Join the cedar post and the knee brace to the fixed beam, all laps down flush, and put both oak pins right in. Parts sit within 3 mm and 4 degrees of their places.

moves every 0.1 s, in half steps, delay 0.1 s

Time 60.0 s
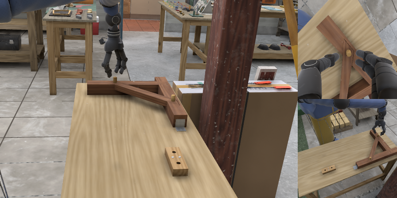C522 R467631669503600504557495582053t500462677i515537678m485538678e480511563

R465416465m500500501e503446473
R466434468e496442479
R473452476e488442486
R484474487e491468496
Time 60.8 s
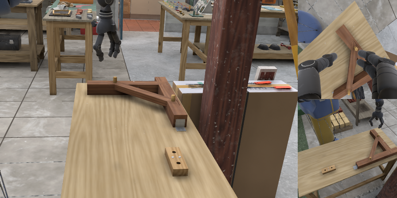C522 R459610661504600503557495582060t500458677i515540678m485540678e479493556

hold
hold
hold
hold
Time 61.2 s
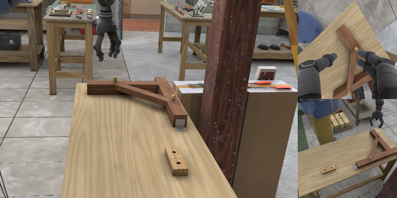C522 R459610661503600503557495582060t500458677i515540678m485540678e479493556

hold
hold
hold
hold
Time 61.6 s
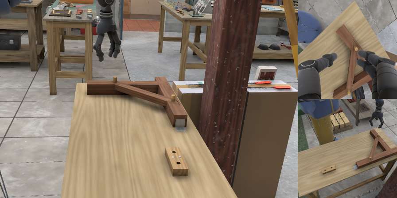C522 R459610661503600503557495582060t500458677i515540678m485540678e479493556

done
